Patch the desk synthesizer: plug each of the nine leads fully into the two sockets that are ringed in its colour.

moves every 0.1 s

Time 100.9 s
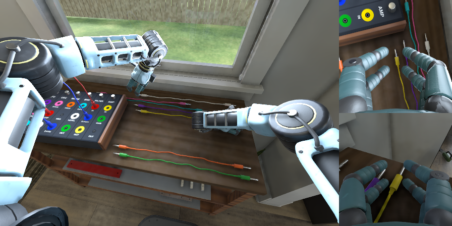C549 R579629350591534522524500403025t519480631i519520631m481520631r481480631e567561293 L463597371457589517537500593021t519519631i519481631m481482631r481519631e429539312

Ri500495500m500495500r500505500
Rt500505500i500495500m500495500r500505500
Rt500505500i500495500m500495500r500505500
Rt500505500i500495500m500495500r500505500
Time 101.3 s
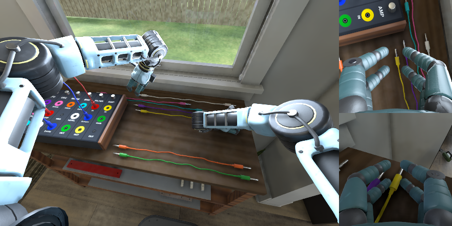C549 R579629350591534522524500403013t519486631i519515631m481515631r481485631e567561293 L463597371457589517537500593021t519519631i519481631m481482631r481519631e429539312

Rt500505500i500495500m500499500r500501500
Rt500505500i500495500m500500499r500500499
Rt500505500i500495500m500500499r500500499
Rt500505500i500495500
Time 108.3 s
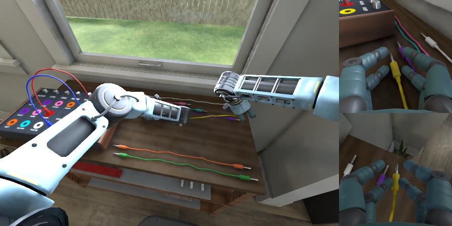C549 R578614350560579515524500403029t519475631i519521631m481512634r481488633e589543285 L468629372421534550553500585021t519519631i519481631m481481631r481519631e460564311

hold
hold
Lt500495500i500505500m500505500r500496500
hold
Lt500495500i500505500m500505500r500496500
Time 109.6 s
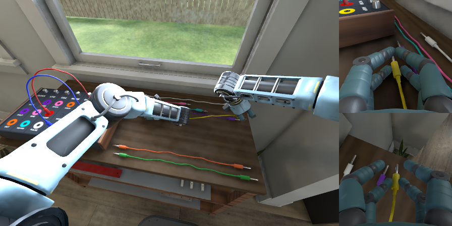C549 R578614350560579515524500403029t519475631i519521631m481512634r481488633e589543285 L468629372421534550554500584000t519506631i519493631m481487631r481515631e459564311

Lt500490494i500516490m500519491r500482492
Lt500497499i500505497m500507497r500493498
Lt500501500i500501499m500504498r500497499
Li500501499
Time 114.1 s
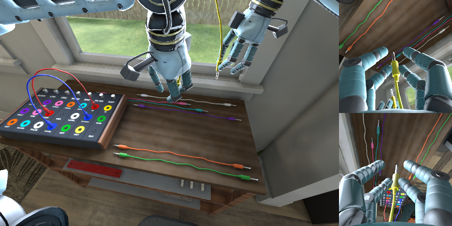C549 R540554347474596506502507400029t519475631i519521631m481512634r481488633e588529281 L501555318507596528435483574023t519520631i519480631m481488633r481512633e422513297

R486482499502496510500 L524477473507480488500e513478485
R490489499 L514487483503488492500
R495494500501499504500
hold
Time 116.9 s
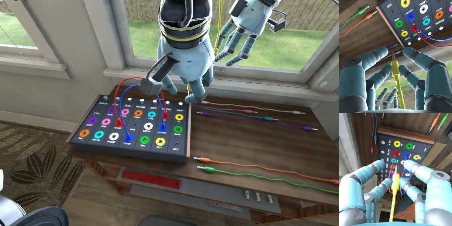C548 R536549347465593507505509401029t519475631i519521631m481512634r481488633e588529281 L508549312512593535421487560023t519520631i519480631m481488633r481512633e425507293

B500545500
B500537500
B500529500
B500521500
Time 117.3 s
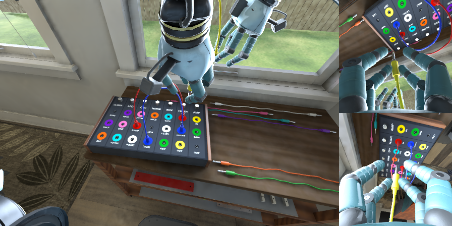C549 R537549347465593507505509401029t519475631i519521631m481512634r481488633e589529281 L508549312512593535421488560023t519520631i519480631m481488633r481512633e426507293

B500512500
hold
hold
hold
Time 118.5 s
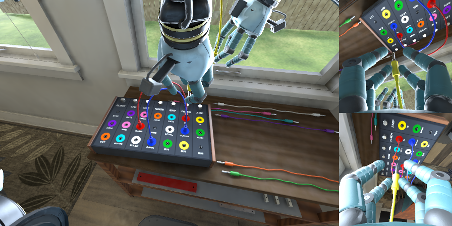C548 R536550348465593507505509401029t519475631i519521631m481512634r481488633e588529281 L507550312512593535421487560023t519520631i519480631m481488633r481512633e425508294

R500540498 L500540499
R501554499 L501554499
R501564499499499500500 L501564498
R501568498 L501568498
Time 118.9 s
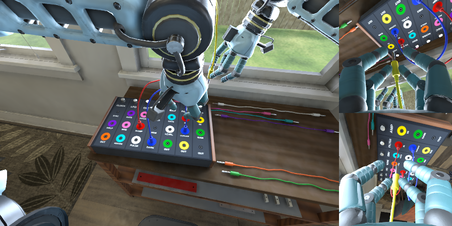C548 R536565348465593507505509401029t519475631i519521631m481512634r481488633e593536281 L508565312511593535421487560023t519520631i519480631m481488633r481512633e425511297

R501569498 L500569498
R500569498 L500569498e510518516
R500569498 L500569497e513518516
R500567498 L500567497500501499500e515520516
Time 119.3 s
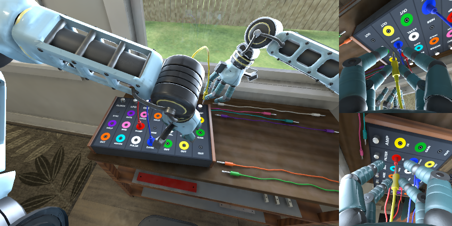C549 R537588347465593506506508400029t519475631i519521631m481512634r481488633e597546280 L508588312512593535421487560023t519520631i519480631m481488633r481512633e429517302

R501556498500500500500 L500556498e513519514
R500543498 L499543498e511516511
R500526498 L499526498500500499500
hold
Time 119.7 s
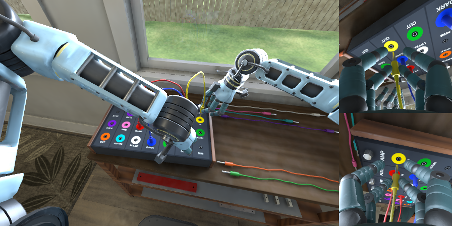C549 R537604347465593505506508400029t519475631i519521631m481512634r481488633e598553280 L508604311512593535421488561023t519520631i519480631m481488633r481512633e432522306

hold
hold
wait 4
L500499500
hold
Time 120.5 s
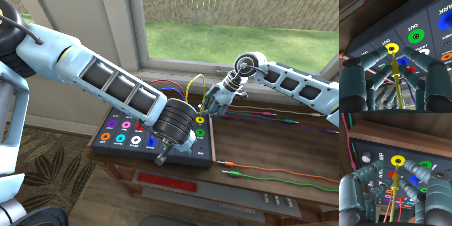C549 R537605347465593506506508400029t519475631i519521631m481512634r481488633e599553280 L508605311513593535421488560023t519520631i519480631m481488633r481512633e433523307

hold
L500500499
hold
hold
R500503498500500499500 L500504498499500501500
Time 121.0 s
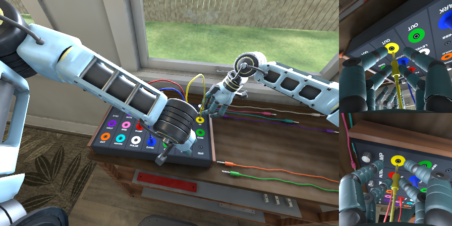C549 R537605347465593506506508400029t519475631i519521631m481512634r481488633e599553280 L509605311513593535421488560023t519520631i519480631m481488633r481512633e433523307

R500507498 L501508498498500501500
R500510498501500499500 L501510498497500501500
R500510498501500499500 L501510499
R500507498
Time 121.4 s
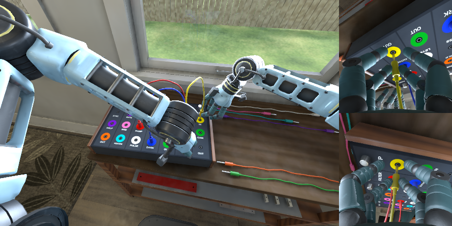C549 R537608347466594506506509401029t519475631i519521631m481512634r481488633e599554280 L509609311512594532421489561023t519520631i519480631m481488633r481512633e434525307

R500504498
hold
L499500499
hold
hold
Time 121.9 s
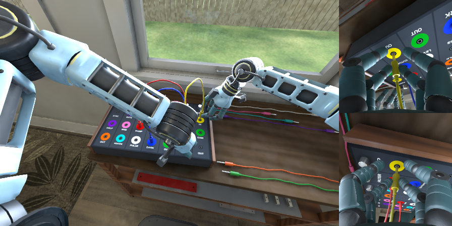C549 R537609347466594506506509401029t519475631i519521631m481512634r481488633e599554280 L509609311512594532421489561023t519520631i519480631m481488633r481512633e434525308

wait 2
L500500499
R499503499 L500503499
R499508499 L500508499
R500511499 L499511499
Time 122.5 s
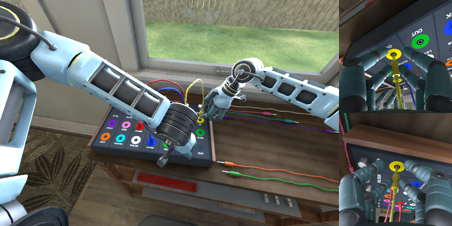C548 R537610347466594506506509401029t519475631i519521631m481512634r481488633e599555280 L509610311512594532421489561023t519520631i519480631m481488633r481512633e435526308

R500511499 L499511499
R500509499 L499509499
hold
L499504500
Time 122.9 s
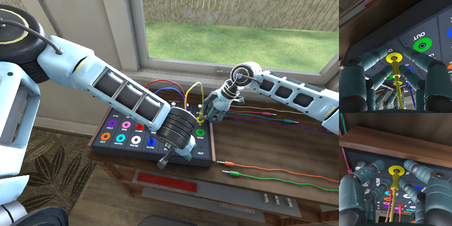C548 R537613347466594506506509401029t519475631i519521631m481512634r481488633e599556280 L509613311512594533421489561023t519520631i519480631m481488633r481513633e435527309

hold
hold
hold
hold
Rt500505500i500499501m500498498r500503498 Lm500503497r500495496
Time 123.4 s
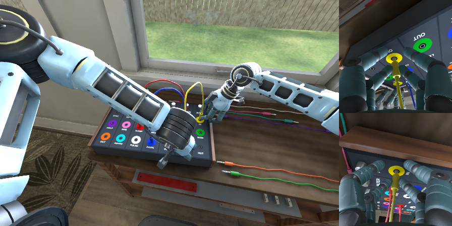C548 R537613347466594506506509401029t519475631i519521631m481512633r481487633e599556280 L509613311512594533421489561023t519520631i519480631m481489633r481513633e435527309

Rt500502500i500499500m500499499r500502499 Lm500501499r500497498
Rt500499500m500499500r500501500 Lm500500501r500500501
Rt500501500i500497499r500501500 Lt500502500i500498500m500499501r500502501
Rt500504500i500497500 Lt500499500i500501500
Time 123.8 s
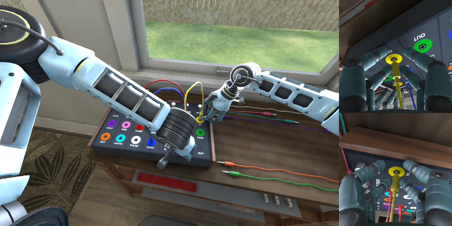C548 R537613347466594506506509401027t519477631i519520631m481513634r481486633e599556280 L509613311512594532421489561024t519520631i519480631m481486633r481514634e435527309

R498495499498499498500t500505500i500497500m500498500 L500496500498501499500t500498500i500502500
R497489500496499496500 L500489501494502498500
R495484500495498494500r500502500 L499484502491502497500i500502500
R494482501494498493500 L499482503490503497500
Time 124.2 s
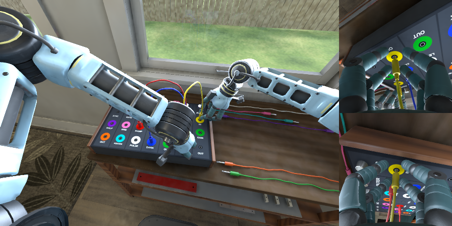C549 R537611347469595503507505400019t519482631i519517631m481514634r481486634e596555281 L509611311514595527422493562020t519518631i519482631m481486633r481516633e432527309

R495485500495498494500m500497499r500503500 L499485502492502497500
L499490501495502498500m500500499
R499495499m500496499r500503499
Rm500501499r500498499 Lm500496499r500503499
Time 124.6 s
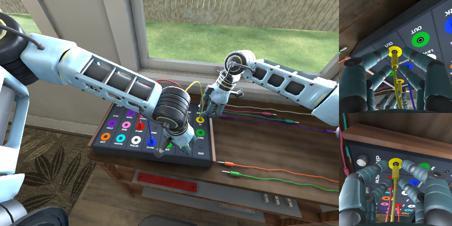C549 R536607347474597498509500400019t519482631i519517631m481511633r481488634e593552284 L509607312517597520424500564020t519518631i519482631m481486633r481516633e428528308

Rm500509498r500492498 Lm500494499r500505498
Rm500509498 Lm500496499r500503498
Rt500501500i500501500m500506499r500495499 Lr500501499
Rt500506500i500496500m500493499r500508499 Lt500495500i500505500m500507499r500493499
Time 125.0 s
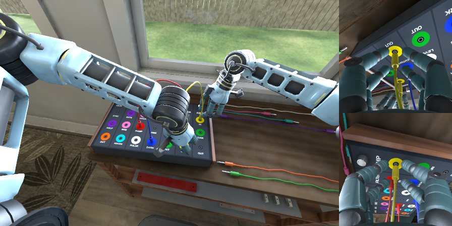C549 R536607347474597498509500400019t519482631i519517631m481519632r481482632e593552284 L509607312517597520424500565020t519518631i519482631m481482632r481519632e428528308

R501500499m500494499r500507499 L500500498m500506500r500494500
R502500499t500506499i500496500m500494499r500507499 Lt500494500i500505500m500506500r500494500
Rt500506500i500496501m500494500r500506500 Lt500494500i500505500m500506500r500494500
Rt500505500i500496500r500505500 Lt500494500i500505500m500506500r500494500
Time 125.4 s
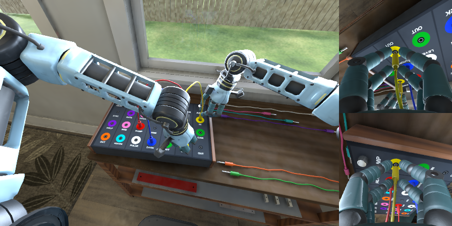C549 R536607347474597498509500400008t519489631i519513631m481512631r481489631e593552284 L509607312517597520424500565008t519511631i519487631m481488631r481512631e428528308

Rt500505500i500495500m500495500r500505500 Lt500494500i500505500m500506500r500494500
R500500499t500505500i500494500m500500499r500500499 L500500499t500495500i500505500m500501500r500499500
R500504499t500505500i500495500m500500499r500500499 L500504499t500494500i500505500r500499499
R500508499t500505500i500495500 L500509499t500494500i500505500e504501501
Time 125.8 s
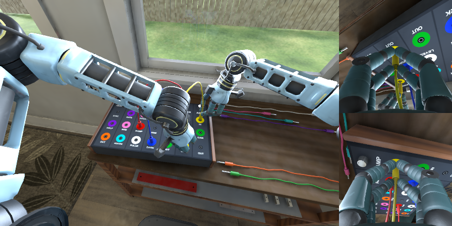C548 R536607347474597498509500400000t519494631i519508632m481511631r481490631e593552284 L509607312517597520424500565000t519506632i519492632m481490632r481511632e428528308

R500512499t500506500i500494500 L500512499i500506499m500501499r500499499
R500514498t500505499i500493499 L500514499i500508499
R500516499t500504499i500494498m500499500r500502500 L499516499t500492495i500512494m500510496r500490496
R500516499t500506497i500491496m500495499r500505499 L499517500t500492496i500511495m500509497r500491497
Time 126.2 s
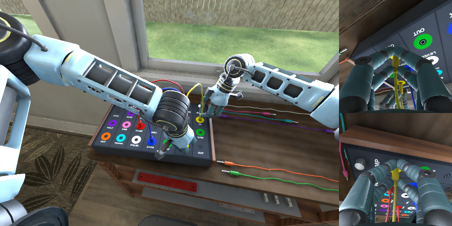C548 R537610348473596498509501400000t519496633i519508633m481510630r481489631e593554285 L509610312518596521424500565000t519504633i519492633m481491631r481511631e429529309

L500514500t500494497i500508496m500506498r500494498
Rt500505497i500492496 Li500507496r500494498
R499507499 L499507499t500495497
Rt500504497i500493496m500496499r500505498
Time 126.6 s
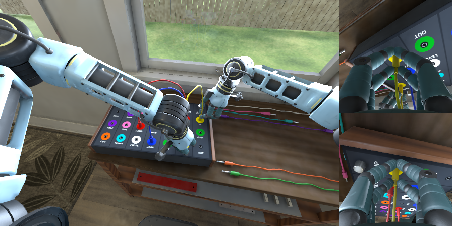C548 R537612348473596498509501400000t519496632i519508633m481510630r481490631e593555285 L509612312518596521424500564000t519504632i519492632m481491630r481511631e430529310

Li500507497
Lt500496498
Rt500504498 Li500506497
R499504499t500501498i500496497m500498499r500503499 L499504500t500499499i500504498m500504499r500495499
R498500499t500493500i500504499m500503500r500498500 L499501500t500507500i500496499m500498500r500501500
R498499499t500486500i500511500m500507501r500494501 L499500500t500514499i500490499m500493500r500505500
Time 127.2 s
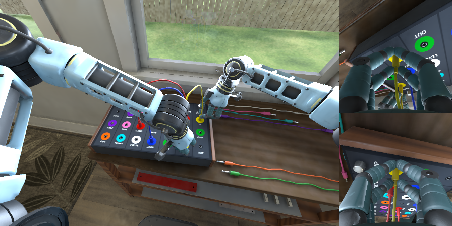C548 R536612347473596498509501400000t519494631i519508631m481510630r481489630e593555285 L509611312518596521424500565000t519506631i519491631m481490631r481511631e429529310

Rt500486500i500512500m500507501r500493501 Lt500515500i500489500m500492501r500507501
Rt500491500i500509500m500507501r500493501 Lt500510500m500491501r500507501
R499498499500500499500t500497500i500504500 Lt500504500i500496500m500493501
R499494498i500501500m500502500r500498500 L500495498i500499500m500498500r500502500
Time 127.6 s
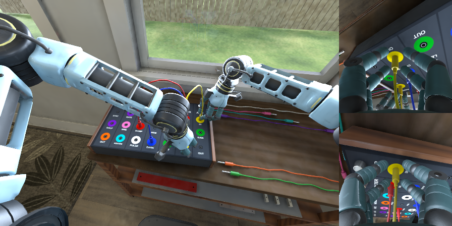C549 R536611347474597498509500400022t519481631i519519631m481518631r481482631e593554284 L509611312517597520424500565022t519519631i519481631m481482631r481517631e429529309

R499489499 L500489499t500499500
R499485499t500501500i500499500m500499500r500501500 L499484500
R499483499 L499483500i500501500m500501500
R499486499t500501500 L499486499r500499500
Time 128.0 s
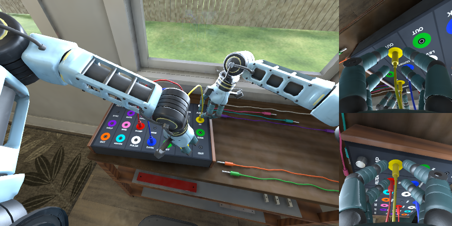C549 R536608347474597498509500400021t519482631i519519631m481518631r481482631e593552284 L509608312517597520424500564021t519519631i519481631m481482631r481518631e428528308

Ri500499500 Lt500499500m500501500
Li500501500
hold
hold
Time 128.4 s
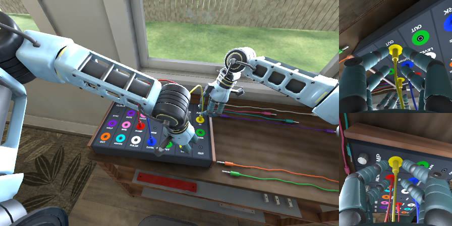C549 R536606347474597498509500400019t519482631i519518631m481517631r481483631e592552284 L509605312517597520424500565019t519518631i519482631m481482631r481517631e428527308

R500490499t500499500i500501500m500501500r500499500 L499490500t500501500i500499500m500499500r500501500
R500478499 L499478500499500500500
R500459499500500498500e495477500 L500460500498500501500
R499444499500500496500e490472502 L500444499497500502500
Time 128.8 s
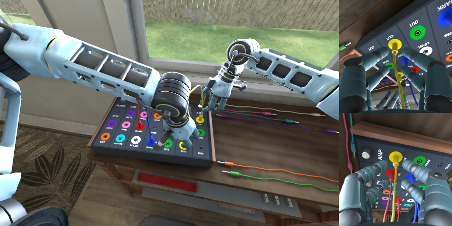C549 R536598347475597498509500400021t519481631i519519631m481518631r481482631e592549284 L509598312516597519424500564021t519519631i519481631m481482631r481518631e426525306

R498432499501500494500e486464501 L500433499496500504500
R498426498501500494500e482465502 L500426499496500504500
R499423498501500493500 L501423499495500504500
R499423498500500494500 L501422499495500504500
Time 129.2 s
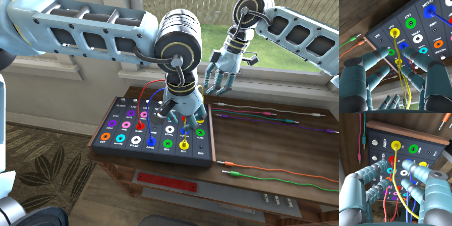C549 R536574347482598499509500400021t519481631i519519631m481518631r481482631e587537284 L509574312512598514423500564021t519519631i519481631m481481631r481518631e425518302

R499425498500500494500 L500424499495500504500
R498429498500500494500 L500429498495500504500
R499442498500500495500 L500442498496500503500
R499457498500500496500 L500456498497500503500
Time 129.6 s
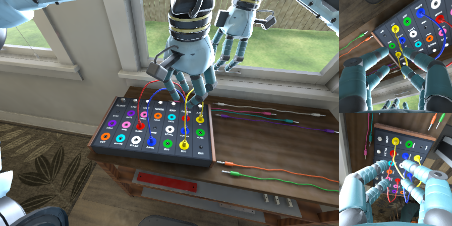C548 R536552347488599499509500400021t519481631i519519631m481518631r481482631e577526285 L509552312508599509423500564021t519519631i519481631m481481631r481518631e429512299

R499475498 L500474499
hold
hold
R500499499
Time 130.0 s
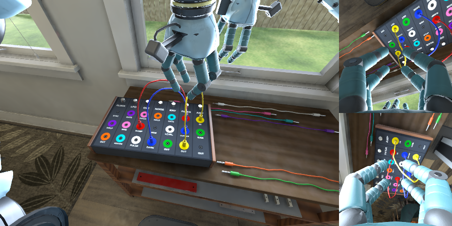C549 R536548347489599499509500400021t519481631i519519631m481518631r481482631e573523284 L509548312507599508423500564021t519519631i519481631m481481631r481518631e431510298

hold
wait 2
B500499500
B500495500
B501487500
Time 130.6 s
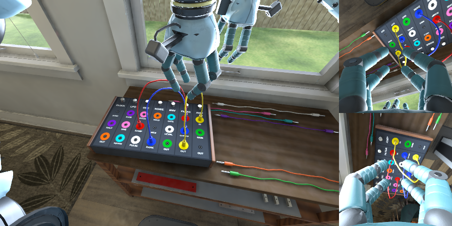C549 R536548347490599499509500400021t519481631i519519631m481518631r481482631e573523284 L509548312507599508423500564021t519519631i519481631m481481631r481518631e431510298

B502478500
B503469500
B504460500
B505453501
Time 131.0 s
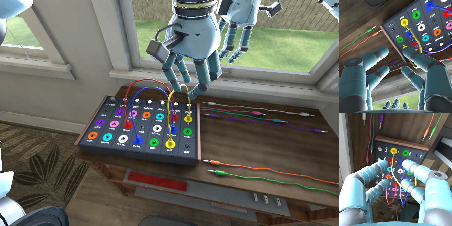C549 R536548347489599499509500400021t519481631i519519631m481518631r481482631e571523284 L509548312507599508423500564021t519519631i519481631m481481631r481518631e430510298

B505447501
B505442501
B506438500
B506435500
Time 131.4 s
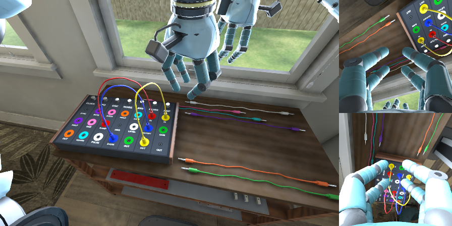C548 R536548347489599499509500400021t519481631i519519631m481518631r481482631e570523285 L509548312507599508423500564021t519519631i519481631m481481631r481518631e428510298

B506434500
B506433501
B506435501
B506437501
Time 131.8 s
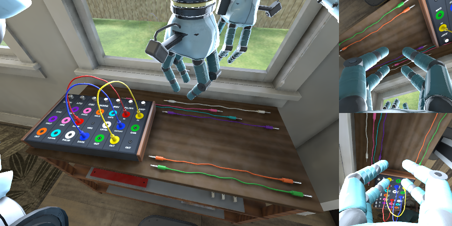C548 R536548347489599499509500400021t519481631i519519631m481518631r481482631e569523285 L509548312507599508423500564021t519519631i519481631m481481631r481518631e427510298

L499499499 B506441500
B505446500
B504453501
B504459501
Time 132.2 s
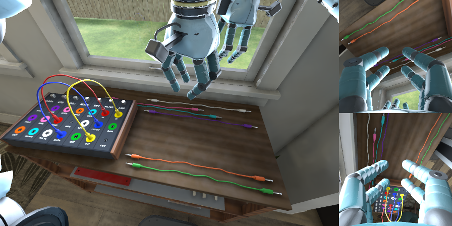C548 R535548347489599499509500400021t519481631i519519631m481518631r481482631e570523284 L509548312506599508423500564021t519519631i519481631m481481631r481518631e428510298

B503467500
B502476500
B502485500
hold
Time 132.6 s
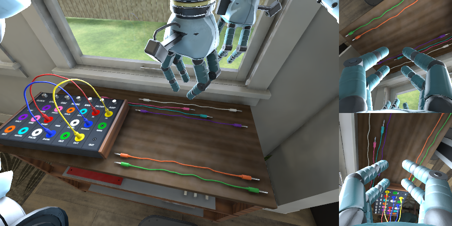C548 R535548347489599499509500400021t519481631i519519631m481518631r481482631e571523285 L509548312506599508423500564021t519519631i519481631m481481631r481518631e430510298

hold
hold
hold
hold
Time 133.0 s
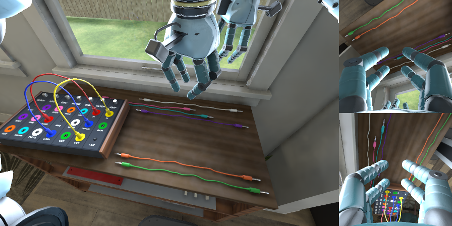C549 R536548347489599499509500400021t519481631i519519631m481518631r481482631e573523284 L509548312507599508423500564021t519519631i519481631m481481631r481518631e432510298

hold
hold
hold
hold
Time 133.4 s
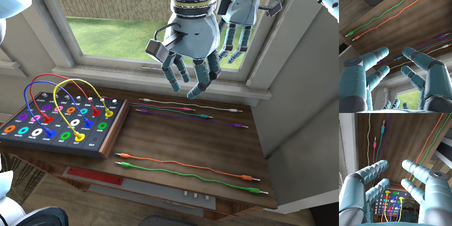C549 R536548347489599499509500400021t519481631i519519631m481518631r481482631e573523284 L509548312507599508423500564021t519519631i519481631m481481631r481518631e431510298

R504508499500500496500 L494505506500504502500r500501500
R509519499500501491500 L489512514499509504500
R517537500500502483500 L479523528498517508500
R524552501501503475500e508508502 L470532539497524512500
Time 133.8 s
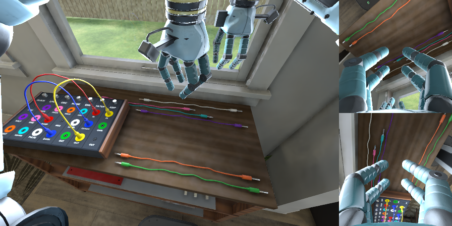C548 R539555347501600499507499400021t519481631i519519631m481518631r481482631e574525285 L505552318502600506431497573021t519519631i519481631m481481631r481519631e430513300

R529564501501503470500e505508503 L463540548497529515500
R533570500501504466500e501510504 L460544552497532516500
R535573500501504465500 L458546554497534517500
R536575500501504464500 L457547555497534517500
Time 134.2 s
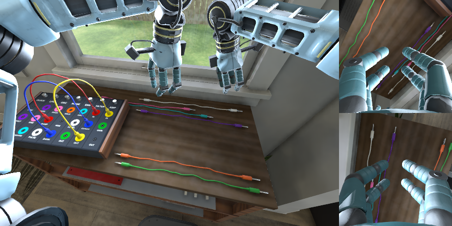C549 R551578348537593499502498400021t519481631i519519631m481518631r481482631e576528286 L492566335487599504462491592021t519519631i519481631m481481631r481519631e428521305

R536575501501504464500 L456548555497535518500
R535575501501503464500 L456548556497535518500
R533573501501503466500 L456547556497535518500
R531568500501503468500 L457546555497535517500
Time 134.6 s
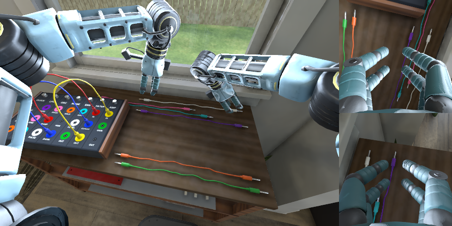C549 R563602348570571497497498400021t519481631i519519631m481518631r481482631e570538290 L478582353470595508502492600021t519519631i519481631m481481631r481519631e428529308

R525554500501502474500 L458545553498534517500
R518539500501501481500 L461542549498532516500
R510522499501501489500 L468534539499526513500
R505511499 L476524528499519510500
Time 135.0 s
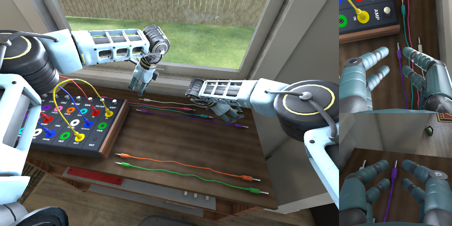C549 R569614348583555495495500400021t519481631i519519631m481518631r481482631e563550293 L466595369459590516535499594021t519519631i519481631m481481631r481519631e429536311

R502504498501500498500 L486513517
L494506508501506503500
hold
R501499499
